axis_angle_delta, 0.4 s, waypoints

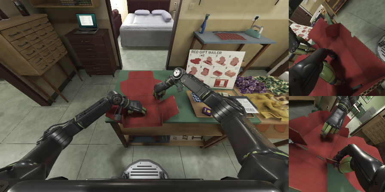R 551 -102 864, 0 0 -100, -5 100 0, 0, tips 15 38 124, 24 50 125, 6 52 125, -10 40 59, -21 40 54. L 441 51 816, 12 0 -99, -6 100 -1, 81, tips 14 1 124, 22 -97 125, 6 -94 125, -10 -41 65, -21 -39 58. Base. Head 0 49. Camera 100 -1 1400, 66 0 -75, 0 -100 0

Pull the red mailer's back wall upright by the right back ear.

right position: -0.8 0.1 0.0; rotation: 0.01 -1.00 0.00 7.4; thumb: 0.2 2.0 -0.8; index: -0.3 -1.0 -0.5; middle: -0.1 -0.9 -0.5; ring: 0.0 0.1 -0.2; little: 0.0 0.2 -0.3
left position: -0.3 0.2 -1.0; rotation: 0.69 0.71 0.13 0.6; gripper: 7.9; thumb: 0.1 -0.1 0.0; index: 0.2 0.4 0.1; middle: 0.0 0.2 0.0; ring: 0.0 0.0 0.0; little: 0.0 0.0 0.0
base: 0.0 0.0 0.0
